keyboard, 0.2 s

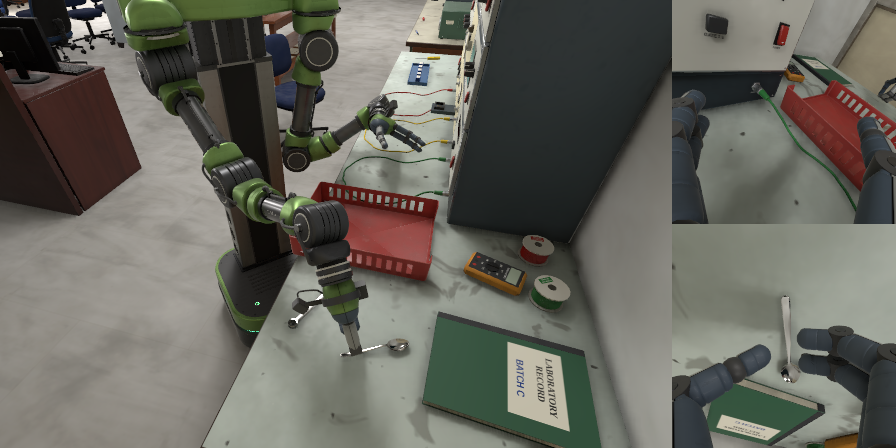R 32 612 397, 21 98 -8, -18 11 98, 20, tips 0 -19 130, 12 18 131, -12 18 131. L 202 533 1015, 46 18 -87, -82 -28 -49, 126, tips 0 75 145, 12 -74 147, -12 -74 147. Camera 664, 0 64 77, 100 0 0

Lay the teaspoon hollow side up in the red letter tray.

R> f3 i1 j1 x1
